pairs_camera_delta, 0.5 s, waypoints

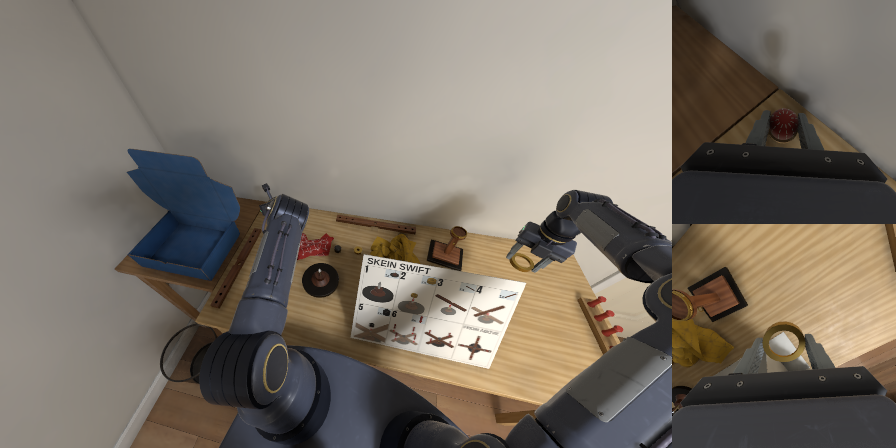R 553 109 697, 0 66 75, 75 50 -43, 59. L -305 -86 1111, -36 -10 93, 89 -35 31, 38. Base. Camera 1572, 0 -66 -75

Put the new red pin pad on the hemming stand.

R: position x=+0 y=+0 z=-1 rotation rx=+0.1 ry=-0.4 rz=-0.3 grip=-10 | L: position x=+49 y=-47 z=-83 rotation rx=-0.2 ry=+10.0 rz=+11.0 grip=-38 | base forward=+0 left=+0 turn_left=+0.0
